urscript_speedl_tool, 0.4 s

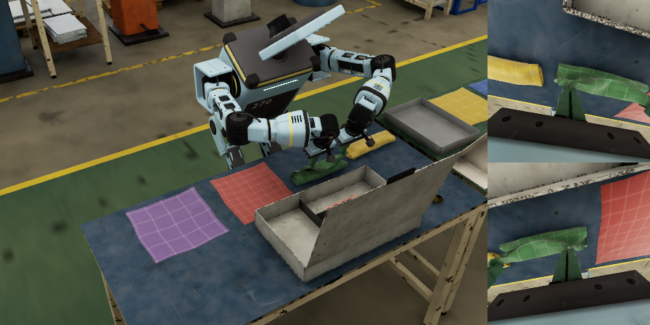R 249 1167 1536, -18 94 29, -85 0 -52, 2. L 379 1175 1624, -16 94 29, -86 1 -51, 2. Base. Camera 1272, -1 61 80, 100 1 0

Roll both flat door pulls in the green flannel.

speedl(in_tool([0.061, 0.003, 0.057, 0.01, -0.08, -0.01]), a=5) # right
rq_move(255) # right
speedl(in_tool([0.054, 0.003, 0.051, -0.01, -0.08, 0.01]), a=5) # left
rq_move(255) # left
set_base([0.000, 0.000, 0.000])
